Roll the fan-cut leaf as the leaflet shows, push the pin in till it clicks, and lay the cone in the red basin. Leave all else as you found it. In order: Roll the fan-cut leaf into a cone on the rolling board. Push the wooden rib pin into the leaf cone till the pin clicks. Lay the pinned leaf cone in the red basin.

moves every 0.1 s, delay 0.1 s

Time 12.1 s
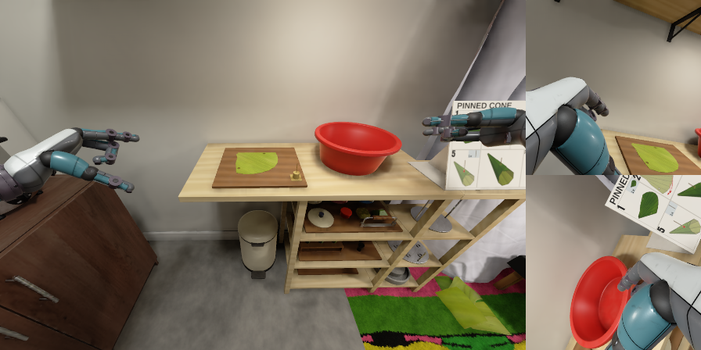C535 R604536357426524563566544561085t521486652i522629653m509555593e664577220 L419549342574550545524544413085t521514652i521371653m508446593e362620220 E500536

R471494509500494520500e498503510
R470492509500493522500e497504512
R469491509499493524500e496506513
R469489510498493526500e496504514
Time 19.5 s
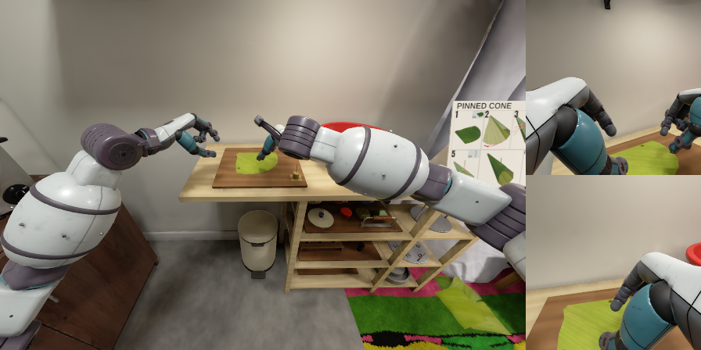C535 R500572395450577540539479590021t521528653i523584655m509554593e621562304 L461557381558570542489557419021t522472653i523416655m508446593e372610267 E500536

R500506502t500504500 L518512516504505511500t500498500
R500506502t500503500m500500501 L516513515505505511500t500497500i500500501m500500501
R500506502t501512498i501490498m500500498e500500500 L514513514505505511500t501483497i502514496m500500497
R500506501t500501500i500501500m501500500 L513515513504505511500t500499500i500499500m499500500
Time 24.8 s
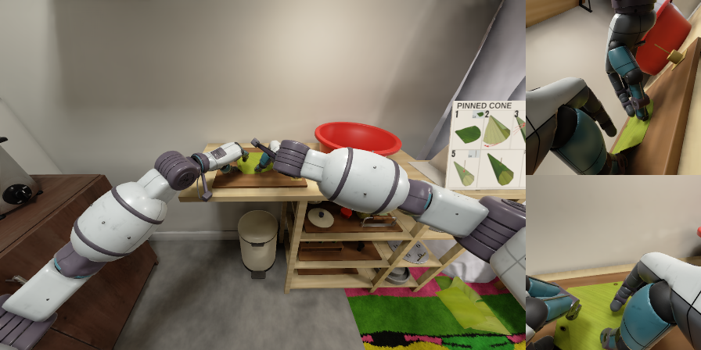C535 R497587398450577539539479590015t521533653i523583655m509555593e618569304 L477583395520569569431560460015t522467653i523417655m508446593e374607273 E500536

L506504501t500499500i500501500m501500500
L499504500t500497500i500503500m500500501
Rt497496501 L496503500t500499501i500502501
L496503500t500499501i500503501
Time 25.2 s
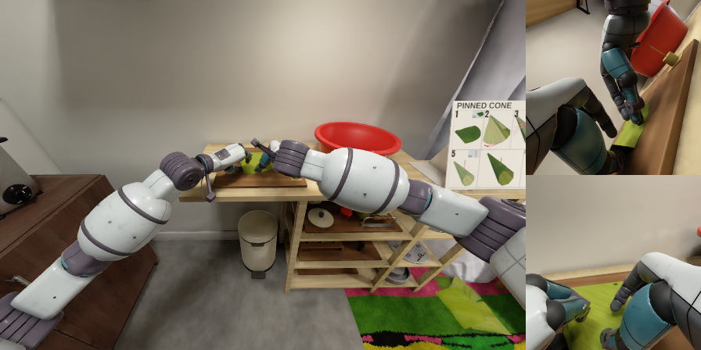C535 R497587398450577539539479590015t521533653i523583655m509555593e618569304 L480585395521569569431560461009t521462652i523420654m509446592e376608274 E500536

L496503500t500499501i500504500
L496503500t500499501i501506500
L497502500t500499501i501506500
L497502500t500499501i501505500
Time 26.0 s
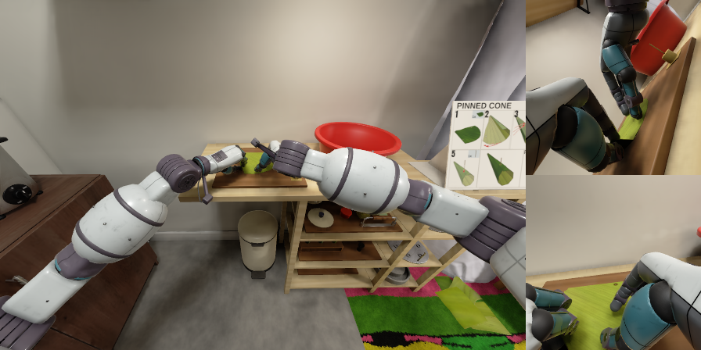C535 R497587398450577539539479590015t521533653i523583655m509555593e618569304 L478586395521569569431560461000t522452653i525431655m508446593e374608273 E500536

Lt500499499m500500499
Lt501495498i501507498m500500497
Li501507497m500501496
Lt501497499i501504498m500500496
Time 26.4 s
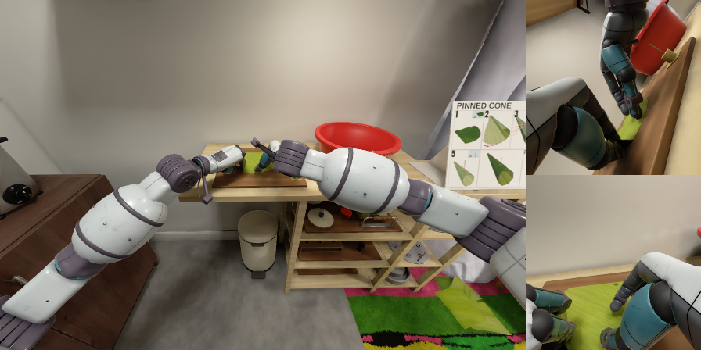C535 R497587398450577539539479590015t521533653i523583655m509555593e618569304 L478586395521569569431560461000t521452653i525434656m508446592e374608272 E500536

R501500498501499499500t499500500i500499500 L500500500m501500496
R509491486503493496500t499505500i500496500 L500498500499500500500m501500496
R517481473505488494500t500505500i501492501e533482481 L499495501497500499500m500500496
R520478471506487494500t500506500i500496500e536479478 L499485504491500497500
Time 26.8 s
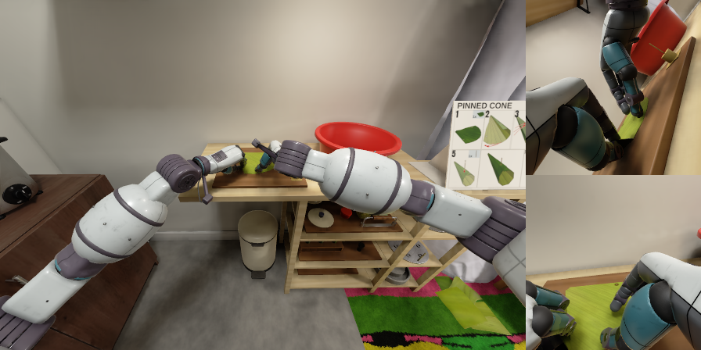C535 R498586396450578539535477591014t521533654i523582655m509555593e621568302 L478586394521570569431560460000t521451653i525434655m509446587e374607272 E500535

R517484476505488495500t501505500i501495500 L499477507485500495500
R513491483504489495500t500505500i500496500 L497473510482500495500t500496499m500499499
R512494487504489495500t501507498i501491498m500500499 L494476511481502495500i500503499
R511496489503490495500t500501500i500499500m500500501 L489476508482506496500t501497499
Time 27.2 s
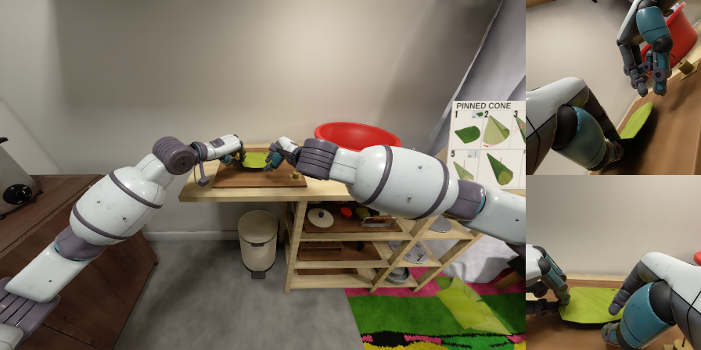C535 R505579386450579537518468593004t521540654i524576655m508555593e633562295 L477579397525579556434556450000t521451653i525434655m508446584e374600280 E500535

R510497490503491496500t500501500i500501500 L485478505483509496500t501496499i500505499m500500499
R507498492503492497500m500500501 L484479504484511497500i501506498m500500498
R507499494503492497500i500501500 L485481506484512498500t501495498i501507498m500500497
R506501497503491496500 L487482508484512499500t501493498i501507498m500499497
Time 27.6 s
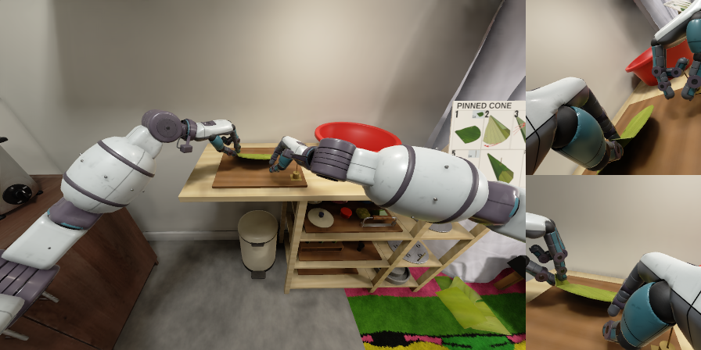C535 R509578382451580535504463593001t521543653i524574655m508554593e639559289 L473570398534588532431547445000t521451653i525434655m509445583e374589289 E500536

R507502498504491496500 L489483509484512500500t501492497i501508497m500499497
R505502499504491496500e508491493 L491484511484512501500
R503503500503492497500e506490495 L493484512484511503500t501492498
R502503502503492496500 L495486513484511504500
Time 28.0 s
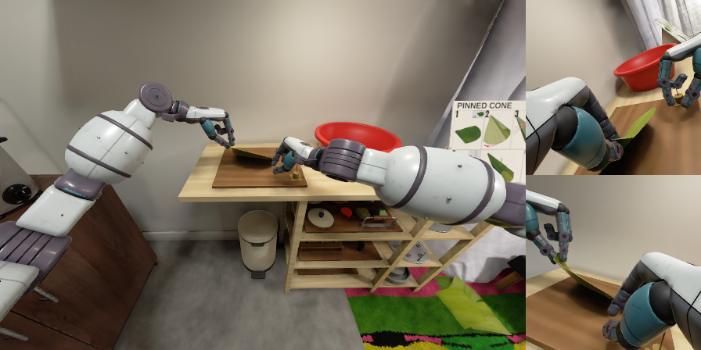C535 R511578380452581533490458590001t521543653i524574655m508554593e643556285 L468563400538592506422536449000t521451652i525434655m509444579e379579299 E500536

R501503504503491496500 L497487512484511505500
R500504506504490496500 L499490510486512505500
R499505509504490496500 L499491508489514505500
R496504512504490495500 L496495502494516504500
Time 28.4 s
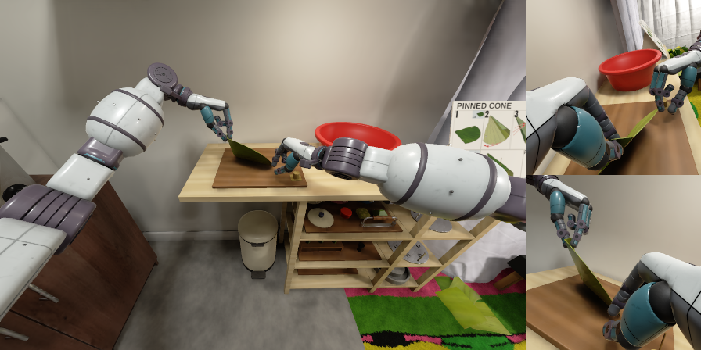C535 R512580382453583531477454586001t521543653i524574655m508554593e644553285 L466558403532593480413521456000t521450653i525434655m509444579e391565312 E500536

R494504513504490495500 L493497497498517502500
R495502509503493497500 L494500496500512501500
R498501503 L497500498500505501500
R500500500 Lt501494498i501507498
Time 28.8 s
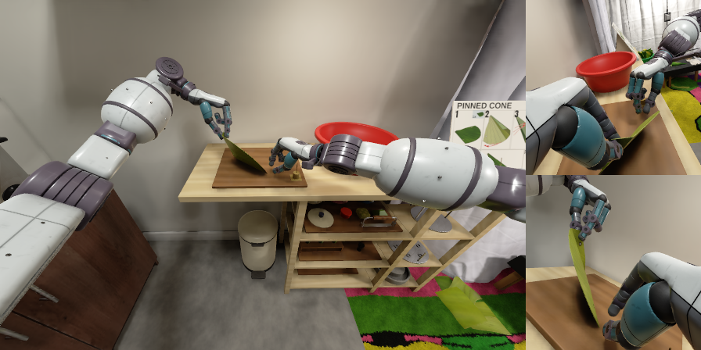C535 R510582386454584530463452580001t521543653i524574655m508554593e642549287 L464556403524592469405516475000t521450653i525434655m509444579e400557318 E500536

Lt502497499i501505499
Lt501498499i500504499m500501502
L500501501m500501503
R499500501 Lt501496499m500501503
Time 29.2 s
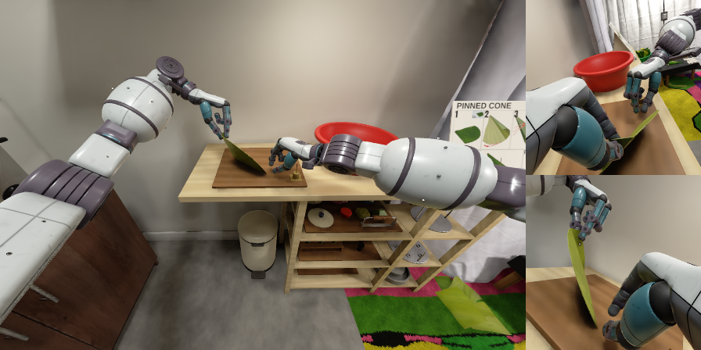C535 R510582387454584530463452579001t521543653i524574655m508554593e642549288 L464556402523592469404515475000t522451653i525434655m509444579e400557318 E500536

R495500505 L499500500500500499500m500500503
R490501509 L499500500499500498500
R487502512 L498501500499500498500
R486503513 L499501501499500498500
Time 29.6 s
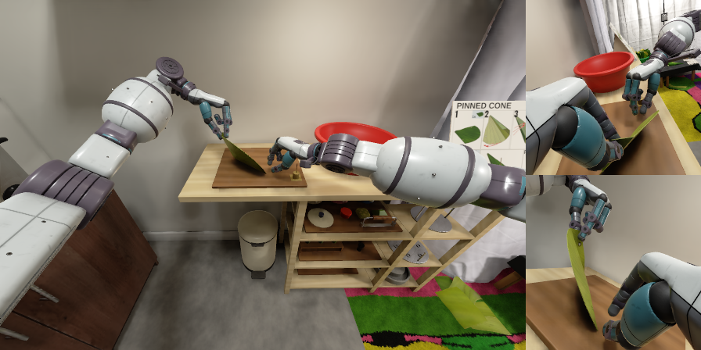C535 R508582388454584529463452579001t521543653i524574655m508554593e640549290 L463556403524592469405517475000t522451653i525434655m509445583e400557318 E500536

R487502513 L499500500499500498500
R487502512e487500513 L500499500499500498500
R487501509 L500500500499499498500
R486501506 L501499502498498499500
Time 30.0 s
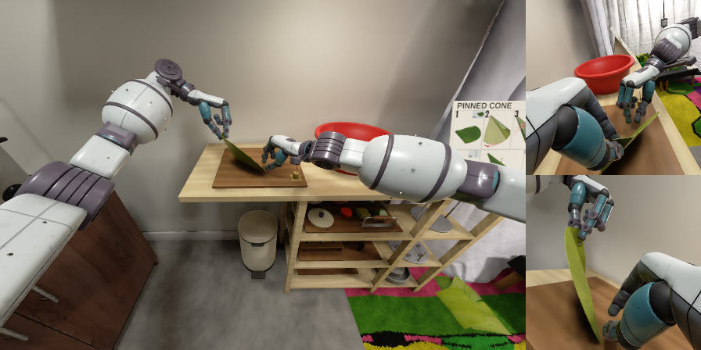C535 R503583393454584529463452580001t521543653i524574655m508554593e635550295 L463556402527591467405519475000t522451653i525434655m509445584e400558318 E500536

R486500499 L503498504497497500500
R487499493 L506496505496495502500
R491500492 L509497506494491503500
R494502494 L510497507493488503500e499496500
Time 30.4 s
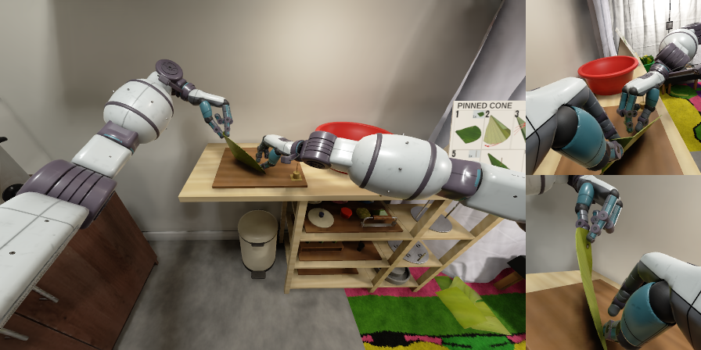C535 R497583394454584529463452580001t521543653i524574655m508554593e632551298 L465555404528589465406518470000t522451653i525434655m509445584e402557318 E500536

R496503496 L513498507494489505500e501492502
R496503497 L514499507495494508500i501504499
R497504497 L518500507496500512500
R498505497 L520501506497504514500
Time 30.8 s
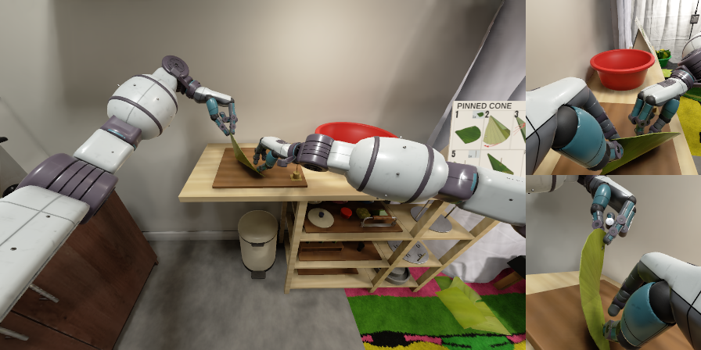C535 R495584392454584530463452579001t521543653i524574655m508554593e631553298 L469554406526588461410508457000t522451653i525434655m509445584e404553320 E500536

R499506498 L521501505498505515500t501495498i501505498m500500499
R498507498 L520501504498504515500t501494498i501506498m500500498
R498506498t500499500 L519501506496502514500t501493498i501507498m500500497
R499505499 L518501507496500512500t501492498m500499497
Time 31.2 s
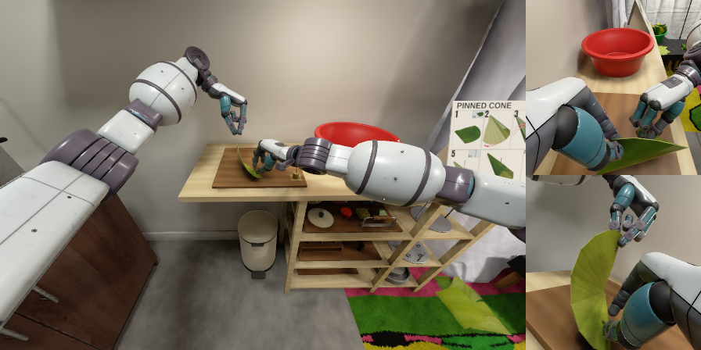C535 R494586391454584530463452579000t521543653i524574655m508554593e630555298 L476555408507589456408488462000t522451653i525434655m509445583e417543325 E500536

R501503500 L512501506497500508500t501491497i501509497
R501502501 L503500502500499503500t501493498i501507498m500499498
R503499502499502501500 L493498498503495496500t501494498i501506498
R506496503498504502500t499497501 L485497495507490489500t501497499i500503499m500501500
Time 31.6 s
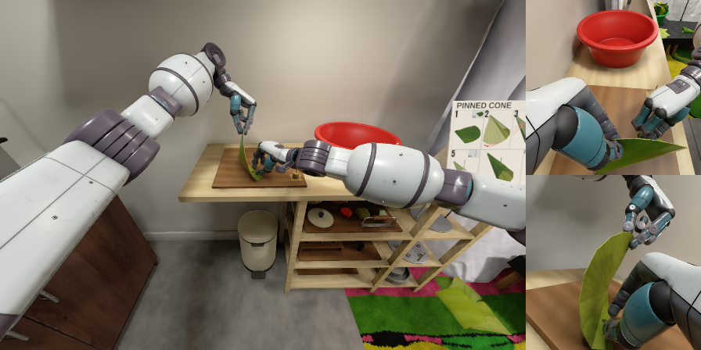C535 R494587390454584530463452579000t522545653i524574655m508554593e630556298 L481555410497587452411476462000t522451653i525434655m509444580e427536328 E500536

R507494503498506502500t499497501 L482497492508488486500i500504498m500501502
R508493503499506502500t499499500e503500497 L482496491508487485500t501495498i500505498
R509493503499506502500 L484495491507487484500t502494498i501506498
R509494503498505502500 L483497491507487484500t502493498i501507498m500500499e451537474
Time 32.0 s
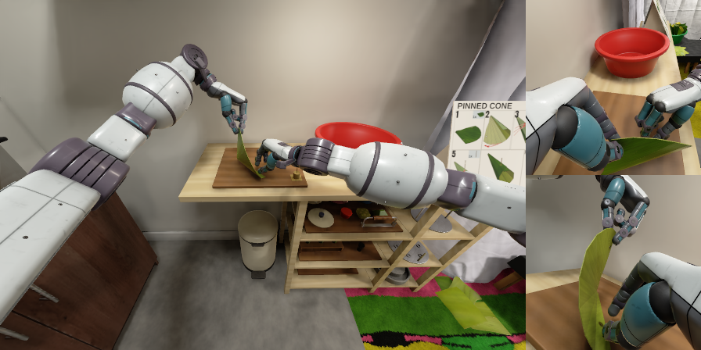C535 R497585392454583531470453583002t521542654i524574655m508554593e632557297 L476554408517591462415494448000t522451653i525434655m509445581e407550322 E500536

R504495501498504502500t500501500 L483501489508491485500t501492498i501508497
R500496499 L482505487509496486500i501509497m500499498
R497497497 L482507485509499486500
R496498497 L482509485510500486500t502492497
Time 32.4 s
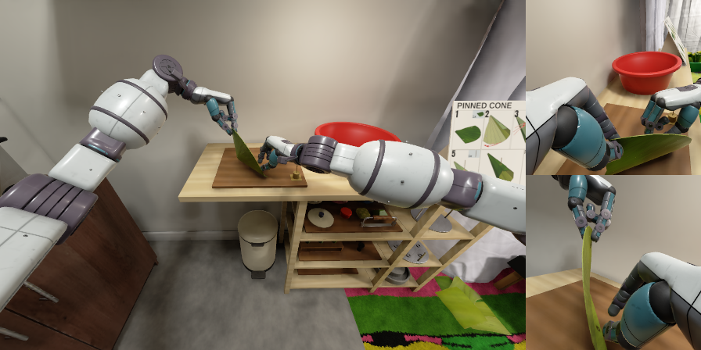C535 R499583392453582531476454585001t521542653i524574655m508555593e632557296 L470554404539589476423517439000t522451653i525434655m509445580e390564311 E500536

R493499495 L484512486510502488500
R491499493 L487513488509505492500
R492501493 L499506496503507502500
R494503496 L511499504498508512500
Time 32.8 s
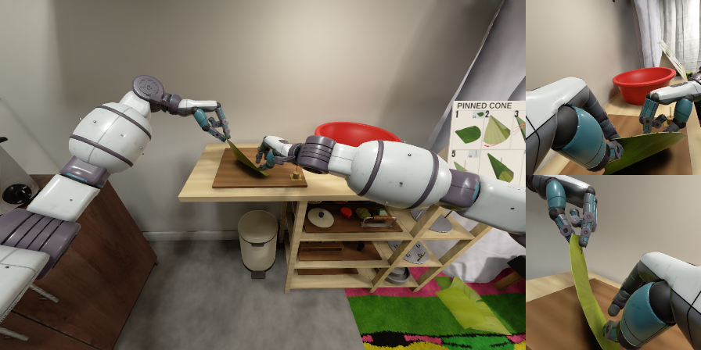C535 R497582390453582532476454585001t521543653i524574655m508554593e631558297 L465558399551585487425537445000t522451652i525434655m509444579e382577302 E500536

R496505497 L520493508495509517500
R498505497 L522496508495509519500
R497506496 L521497506496508519500
R497507497 L521498505496507519500
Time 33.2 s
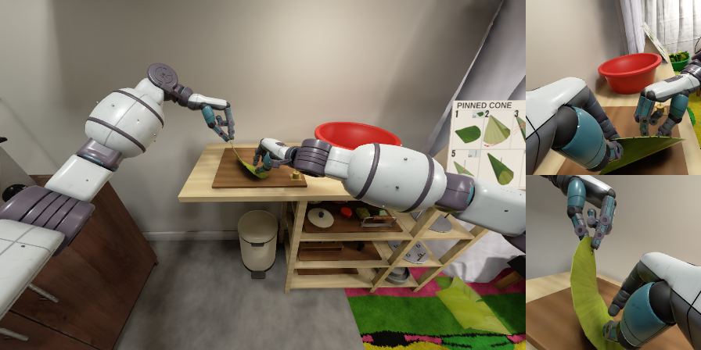C535 R494583388453583532476454585001t521543653i524574655m508554593e630559297 L469557401532592478414519453000t522451652i525434655m509444579e390566311 E500536

R498509498 L522499505496505519500
R500509499 L524500507496504519500
R501506500 L525501509494503519500
Rt500499500 L522501511492503517500
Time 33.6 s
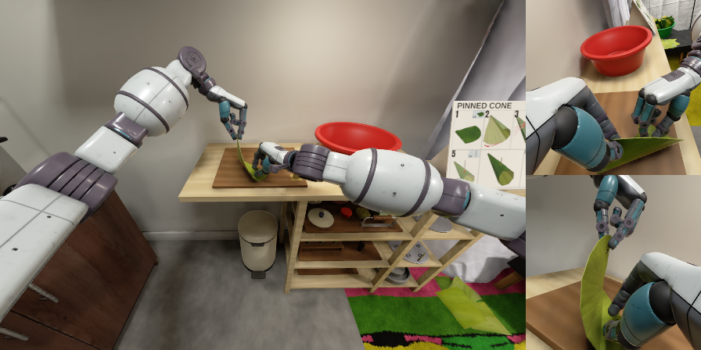C535 R494587387453583532476454585000t521544653i524574655m508554593e630562297 L477557403506595470409493460000t522451652i525435655m509444579e405552320 E500536

L514500508495502511500
Rt499497500 L505500504498501505500
hold
Rt498496501 Lt502494499i501505498
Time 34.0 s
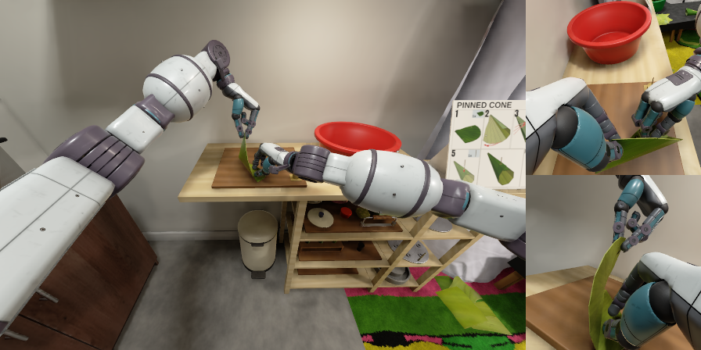C535 R494587387453582531476454585000t523545653i524574655m508554593e629562297 L482557405489592463410475464000t522451652i525435655m509444579e418543325 E500536

Lt501497499i500503499m500501501
Rt499496501 Lm500501503
R502500501500501500500t499496501e501497500 L498500499502498497500e486504496
R504498502499503501500 L492499497505494492500m500500503
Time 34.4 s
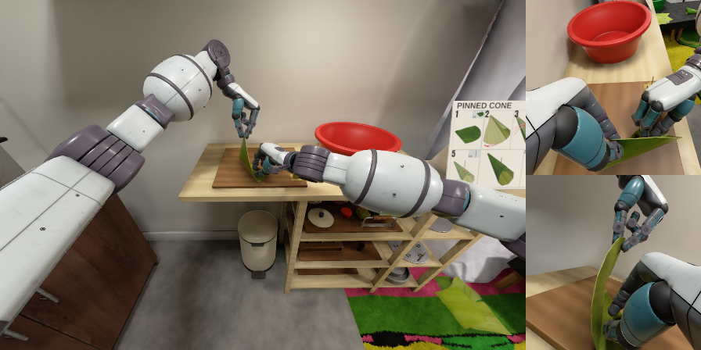C535 R494587388453583532476454585000t522544653i524574655m508554593e630562297 L482557405489592463410475463000t522451653i525434655m509445580e418543326 E500536

R506496502499504502500t498495501 L486497494506491488500
R505495502499504502500 L485497493507490486500t502495499i501505498
R506494502499504502500t499499500 L486497493507489486500t502494499i501506498m500500499
R507493503499505502500t501502500 L487498493507489486500t502493498i501507498m500500498
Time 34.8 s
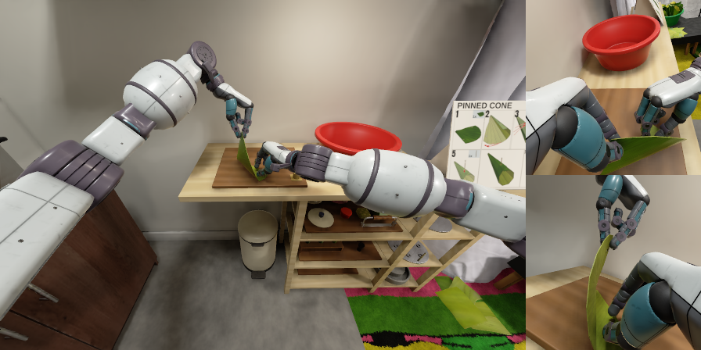C535 R496586388453582533481454587003t521540654i524574655m508554593e631562296 L479556404505595470412490453000t522451653i525434655m509445583e405550321 E500536

R507494503499505502500 L486498493507490486500t501492498m500500497
R506494502499505502500t501503500 L486499492507491486500t501492497i501509497
R504495501499503502500 L486501491507493486500m500500498
R500497499499502501500 L485505490507497486500
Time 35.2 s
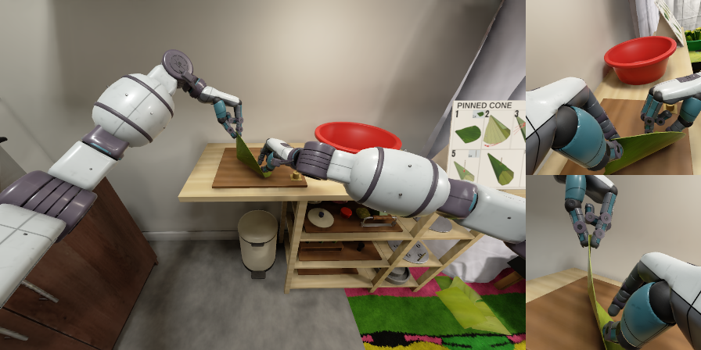C535 R499583389453581535488455589002t521542654i524574655m508554593e631562296 L475555402526595483420511441000t522451653i525434655m509445580e390562312 E500536

R496498497 L484508489508499487500
R494499496 L483510488508500488500
R493499496 L484512488509502489500
R491500495 L486513490508503490500
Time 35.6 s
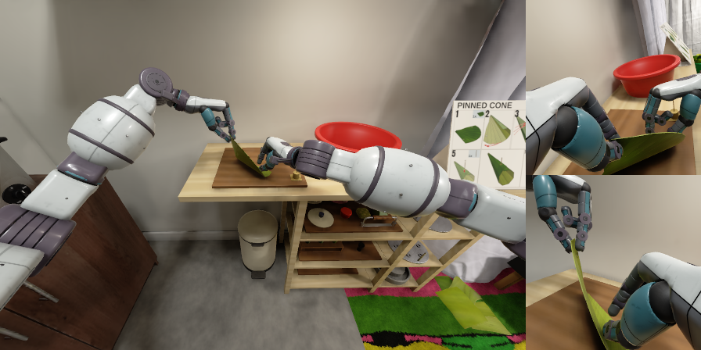C535 R498582388452581535490456589001t521543654i524574655m508554593e631563296 L469557398543590494425532441000t522451652i525435655m509445579e380575301 E500536

R491501494e496499504 L493511494505505497500
R493503495 L504504500500507506500t502493498i501507498
R496504496 L514498504498508513500t502492498
R497506497 L517496505497507517500t502493498e517466527
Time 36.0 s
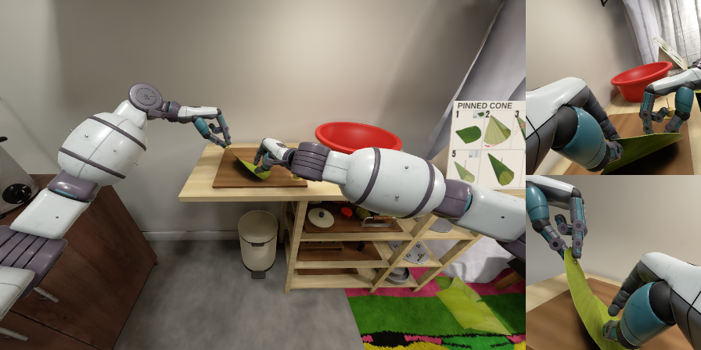C535 R495582386453581535490456589001t521543654i524574655m508554593e630563297 L466561395547588498424539449000t522451652i525435655m509445579e378580297 E500536

R497507497 L517498504497507518500t502492498i501508497
R497508497 L516498502498506518500t502491498
R498509498 L518500502498505518500
R500508499t500499500 L519499504497503518500t502491497
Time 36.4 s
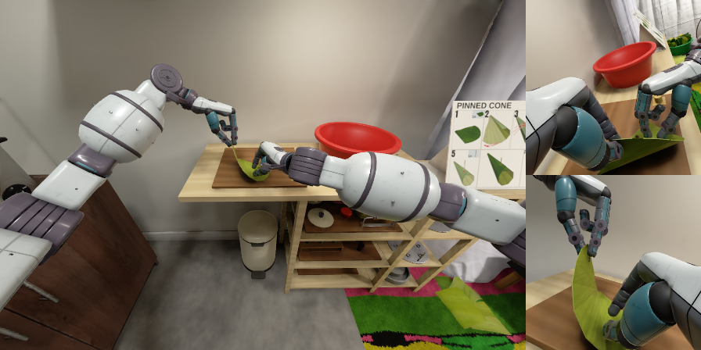C535 R493585385453581535490456589000t521543653i524574655m508554593e628565297 L472561396524597491412518456000t522451653i525435655m509445579e385568307 E500536

R501506500 L520499507495502517500
L520499509494502517500
L516499507495502514500
Rt499497500 L508499504
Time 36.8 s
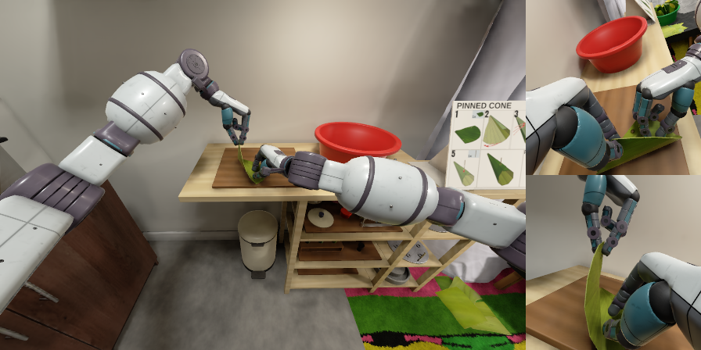C535 R493587385452581535490456589000t522544653i524574655m508554593e628567297 L479560398500599484409494459000t522450653i525434655m509445579e397556317 E500536

R502500501500501500500t498497500 L499499501501498499500t502493498
R504498503499503501500 L492498498504494492500t502496499i501505499
R507496504499504502500t497497500 L489498496506491487500t502497499i501504499m500500501
R509495504499505503500 L488498495506490485500m500500503
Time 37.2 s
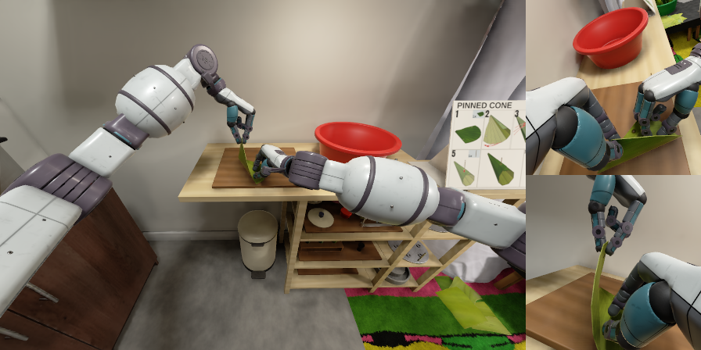C535 R494587385452581535492456590001t522543653i524574655m508554593e628567297 L480560399499599484410492457000t522451653i525434655m509445579e398555317 E500536

R509495503499506503500t500500501 L489498494506490485500t502495499i501505498e467525476
R509495503499506503500t501501500 L490498494506490485500t501493498i500506498m500500501
R506495502499504502500 L489500493507492485500m500500499
R502497501499503501500 L486504492508495485500t501492497i501508497m500500498
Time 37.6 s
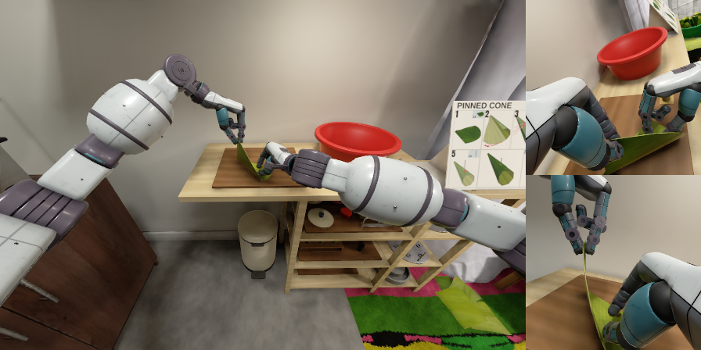C535 R497585387452579537500458591002t521542653i524574655m508554593e629568295 L476559397520598494418513445000t522451653i525434655m509445582e386565308 E500536

R498497499 L484508491508498486500t502491497i502509497
R495498497 L483510490508500486500m500499498
R494498496 L484512489509501487500
R492499495e496499504 L485514490509502489500i501509497
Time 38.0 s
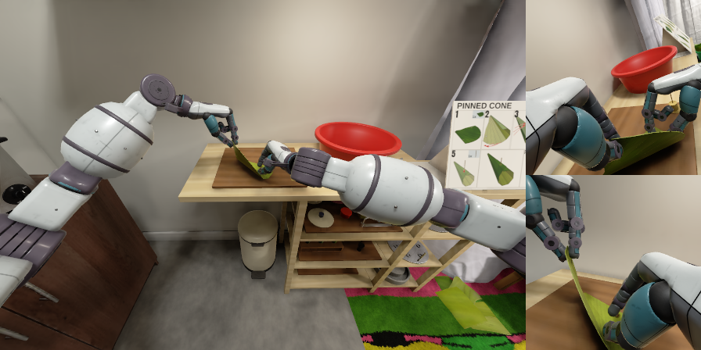C535 R498583386452579538503458591001t521542653i524574655m508554593e629568296 L471561394538592506425535444000t522451653i525434655m509445580e376577297 E500536

R491500495e496500504 L491512493506504495500
R492502496e495502504 L501506499501506505500
R494505496e496504502 L510500502498507513500
R495507496e496505501 L514499502498507516500t502493498i501508497
